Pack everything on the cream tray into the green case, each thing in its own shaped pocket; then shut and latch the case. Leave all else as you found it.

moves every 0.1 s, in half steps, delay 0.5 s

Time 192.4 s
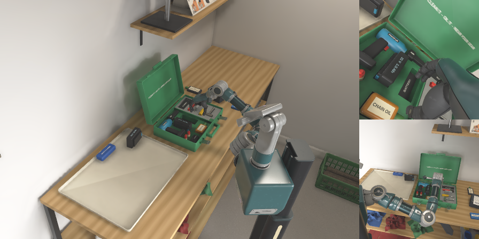C539 R548789623502600502410500544060t515510624i524585625m507585626r490540566l479539559e635772574

R381506431500498502500e404452542
R375506442500498502500e392442537
R371508453500496502500e384434529
R368508469
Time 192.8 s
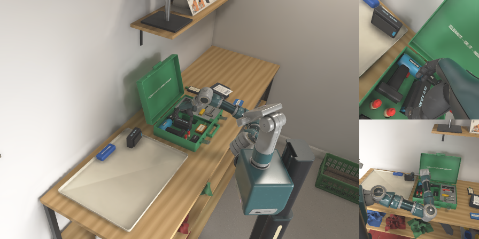C539 R527790604501600501409501542063t515508624i524586625m507585625r490540566l479539559e625769580

R369508483500498502500
R373508501500498502500
R383506515500498502500
R412504519500498502500
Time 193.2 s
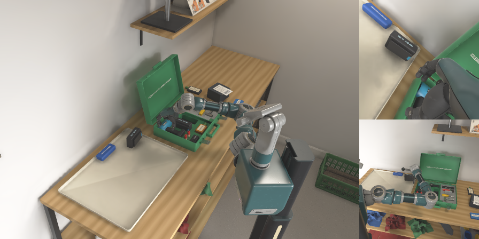C539 R502792590501600501408500540063t515508624i524586625m507586625r490540566l479539559e606759589

R446502515
R478500510
hold
hold
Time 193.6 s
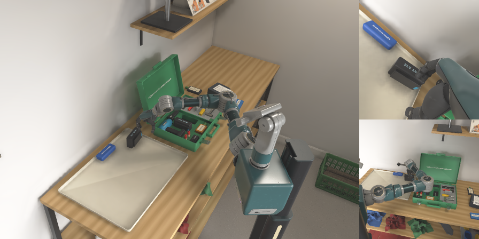C539 R475794586501600500408501538063t515508624i524586625m507586625r490540566l479539559e580743591

R502498498
hold
R502508498
R502518498
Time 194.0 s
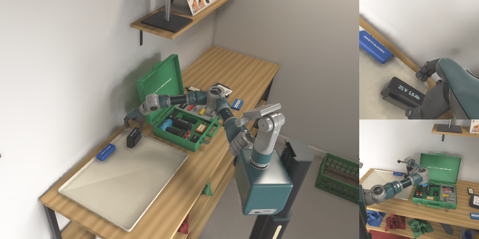C539 R461795589501600500407501537063t515508624i524586625m507586625r490540566l479539559e567737588

R504534499500498500500
R504546499
R504548499
R502542498t500504500i500497500m500497500
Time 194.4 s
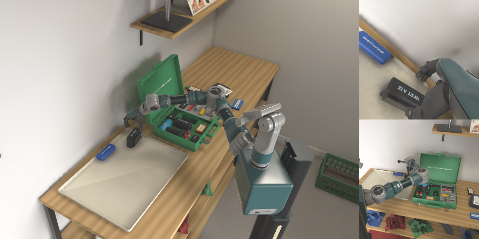C539 R461795589500600500407500538063t515508624i524586625m507586625r490540566l479539559e567737588

R502528498t500506500i500495500m500495500
R502516498502500500500m500495500
R502506498t500505500i500495500m500495500
Rt500504500i500495500m500495500
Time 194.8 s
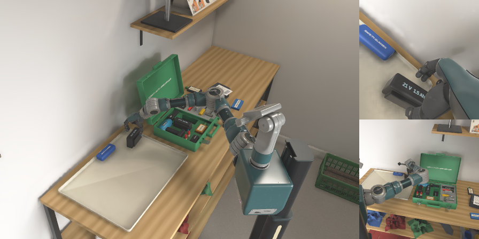C539 R461803589500600500407500537063t515508624i524586625m507586625r490540566l479539559e566738588

R503498496t500504500i500495500m500495500
Rt500504500i500495500m500495500
Rt500504500i500495500m500495500
Rt500500499i500499500m500499500
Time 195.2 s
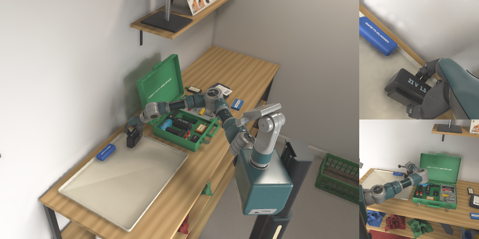C539 R461809589500600500407500537053t515513624i524581626m507581625r490540566l479539559e565739587

Rt501512498i499495499m499494498r500500499l500500499
Rt502524495i499489498m499489496r500500497l500500497
R502498498t503532492i498485497m499485495l501500497
Rr500500497
R502494498t503532491i498483496m500484495r500500497l501501498
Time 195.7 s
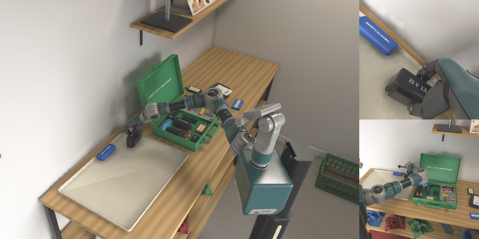C539 R461809589500600500407500537044t515516624i524575626m507575626r490540566l479539559e565739587

R502486498i499483496l500501498
R507466495500502500500t502531491r500500497l500500498
R514436491500504502500l500500498
R537420481500510500500r500501497l500501498
R569424471500518500500
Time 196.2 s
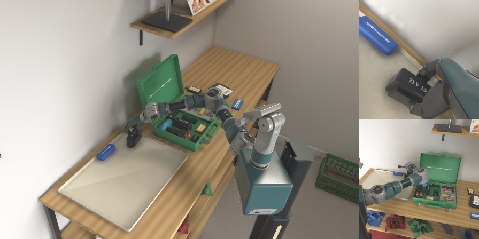C539 R461809589500600500407500537040t515519624i523574625m506574625r490540563l479540556e565739587

R594434468500526500500
R609438475502536498500r499501499l500501498
R616442493503544496500
R618452514503550496500e567542501
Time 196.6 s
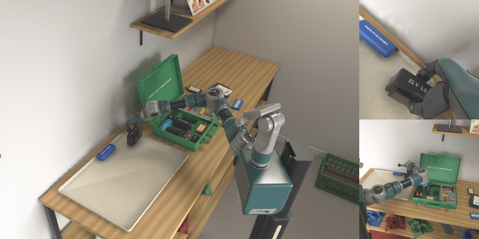C539 R462803589500600500407500538040t515519624i524574625m507574625r490540559l479540554e568739588

R619464539501554494500r500501499
R617472557501556494500
R614478572502556492500
R609482584504556493500
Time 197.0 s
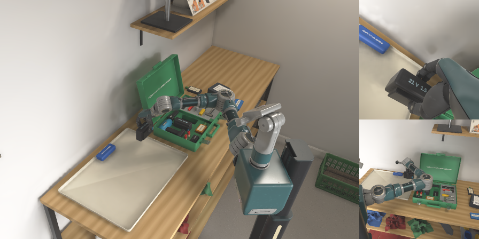C539 R479789584500600501416499554040t515519624i524574625m507574625r490541557l478542552e582744591

R604488591502556492500e545528491
R599494596502558492500
R590498598502558492500e534500495
R580498600502558490500e522468500
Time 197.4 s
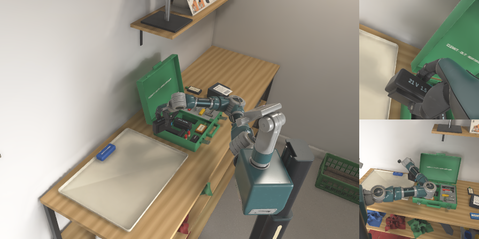C539 R503781591502600502441500581040t515519624i524574625m507574625r490542556l478542551e596752591

R564498595500558492500e505456505
R544502585499560494500e486462507
R524508570501558496500t504532490e463476509
R507514557501552496500
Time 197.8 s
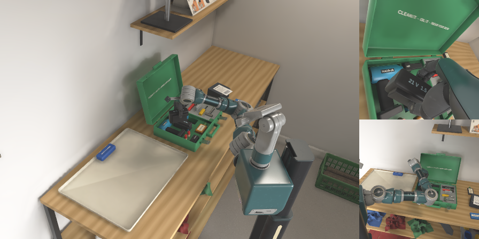C539 R524778609507600501477501597040t515519624i524574625m507574625r490542556l478542550e606758589

R496516538501540496500
R494516521502526498500
R496510507502512498500
hold
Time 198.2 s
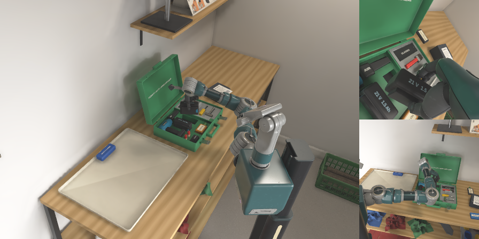C539 R538779628511599496518502598040t515519624i524574625m507574625r490542556l478542550e608752590

R502498498
hold
hold
R502504498
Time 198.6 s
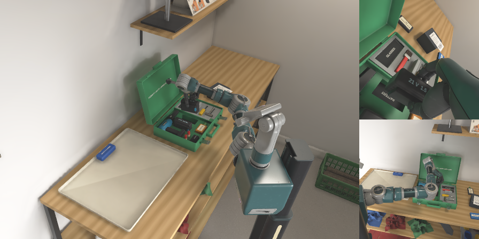C539 R538783637511599493546501589040t516519624i524574625m507574625r490542556l478542550e599749591

R503514496
R503530496
R503542495500500502500
R503546496
R503542496
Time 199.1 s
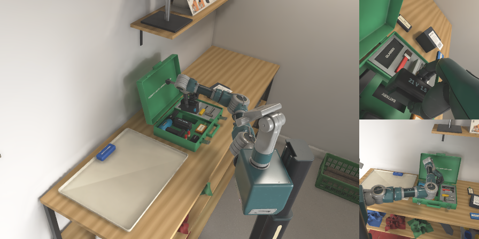C539 R538783638512599493547500588040t516519624i524574625m507574625r490542556l478542550e599749591

R503534496
R503526496
R500516500
R499508504
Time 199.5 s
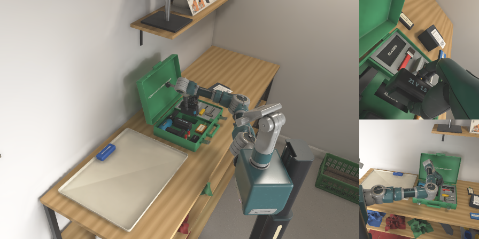C539 R538790637512599493547500588040t516519624i524574625m507574625r490542556l478542550e600749591

R499502506
R501500506
R502502502502500502500
R504506499503500505500
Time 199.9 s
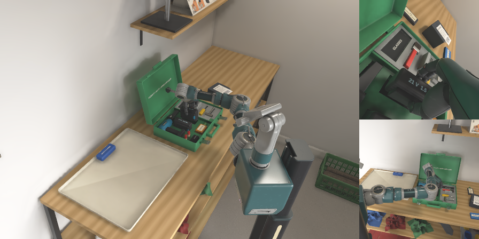C539 R538798637511599493547501588040t516519624i524574625m507574625r490542556l478542550e601749591

R507512497505500507500
R507516495504500509500
R509518494506500509500e521512496
R509518494506500509500e524516495
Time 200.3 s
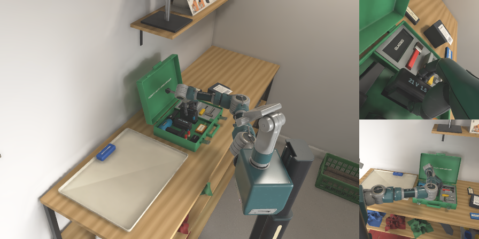C539 R538800639511599493547501588040t515519624i524574625m507574625r490542556l478542550e600749591

R509514494504500509500t502532490
R507510495t501524494i498488497m499488497
R505504497502500502500t500508499i499496499m500496499
Rt500499500i500501500m500501500
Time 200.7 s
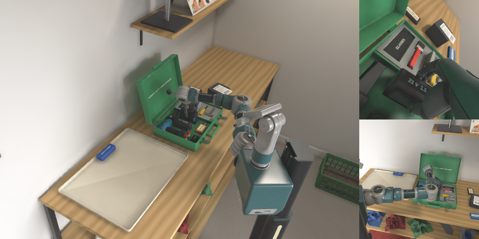C539 R538802638507600495547501588040t515519624i524574625m507574625r490542556l478542550e603749591

Ri501502500
Rt500499500i501503500m500503500
Ri500503500m500504500
Rt500496499i500507500m500507500r500499501l500499501
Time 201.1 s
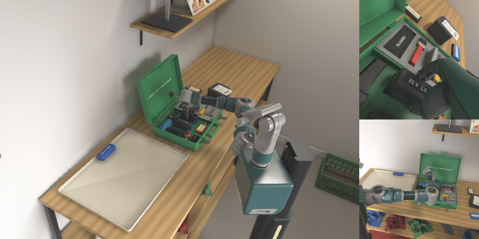C539 R540806638501600498547501588040t515519624i524574625m507574625r490542556l478542550e608752590

Rt500494499i500511500m500511500r500497503l501497503
Rt500495500i500512500m500512500r500498506l500499504
Rt500498500i500512500m500510500l501498504
Rt500501500i500512500m500509501r500500503l500499505
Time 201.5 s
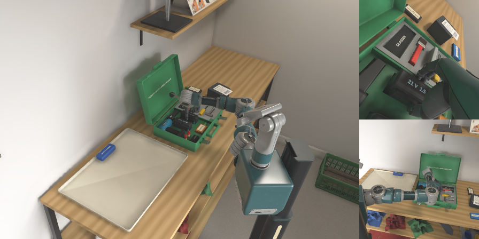C539 R540806638501600499547501588044t515515625i524574625m507574625r490542556l478542550e608752590

Ri501512500r500500502
R504504501i501513500r500500502l500501503
Ri501505500m500498500r500500502l501500502
Ri500495501m500495501r500500502
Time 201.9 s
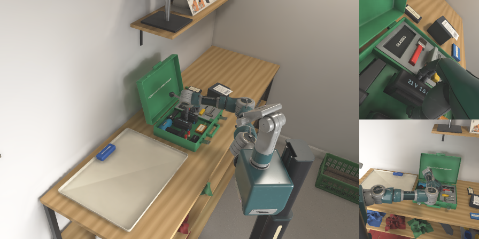C539 R539806637501600499547501588055t515510624i523578625m506581624r490540559l478540553e608752590

Ri500492501m500494501r500500502
Rm500494500
Ri500496500m500494500
R499494496i500496500m500494500
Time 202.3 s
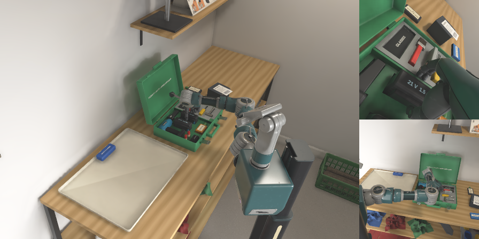C539 R540806638501600499547501588064t515511624i524590625m506589625r490540563l478539558e608752590

R499486496
R499468494i499496499
R498450491500498500500i500500499
R491440474500490500500i500501500m500502500
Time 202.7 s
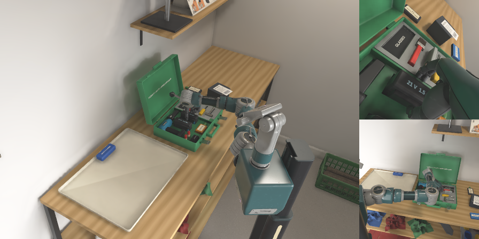C539 R540806638501600499547501588059t515511624i524586626m506585626r490540566l479539559e608752590

R480440449500480500500t500499500i500503500m500504499
R465458419500468500500t500497500i500504500m500505499
R452478396500458500500i500503500m500504500e498506500
R442490386500452500500
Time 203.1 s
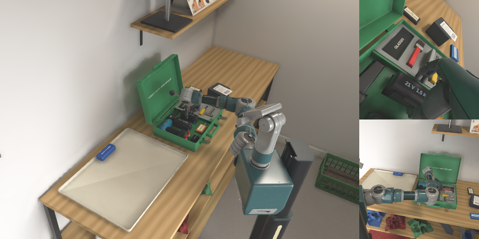C539 R540802637501600499547501588054t515511624i523581625m506580626r490540566l479539560e608752590

R434494384500450500500
R425496389500450500500
R415498395500452502500
R407502405498454502500
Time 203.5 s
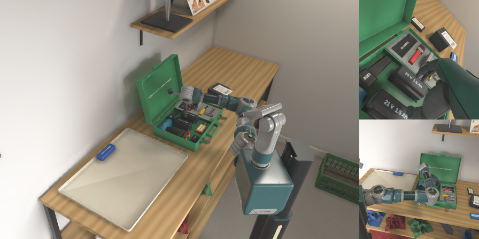C539 R535792625501600499531501595060t515509624i524585625m506584625r490540566l479539560e609751590

R401508414498454500500
R393512423500456500500
R388516430500458502500
R384518438500458502500
